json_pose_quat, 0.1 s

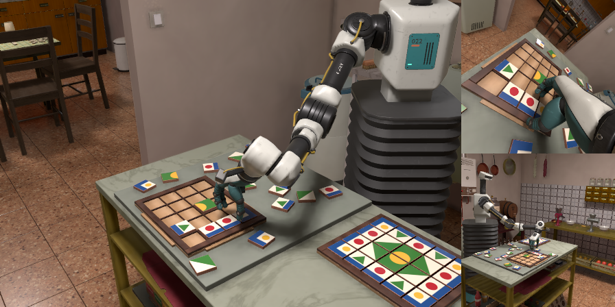R 459 -559 78, 1 0 -100, -75 -66 0, 57, tips 15 10 125, 24 83 125, 6 83 125, -10 40 65, -22 39 58. Base. Camera 1475 -466 751, -89 -8 -45, -7 100 -3
{"arm": {"position": [0.459, -0.559, 0.078], "rotation": [0.000, 0.911, -0.412, 0.003], "gripper": 0.057, "thumb": [0.015, 0.010, 0.125], "index": [0.024, 0.083, 0.125], "middle": [0.006, 0.083, 0.125], "ring": [-0.010, 0.040, 0.065], "little": [-0.022, 0.039, 0.058]}, "base": [0.000, 0.000, 0.000]}

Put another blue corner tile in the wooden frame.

{"arm": {"position": [0.474, -0.534, 0.079], "rotation": [0.000, 0.922, -0.388, 0.003], "ring": [-0.010, 0.040, 0.066], "little": [-0.022, 0.039, 0.060]}}
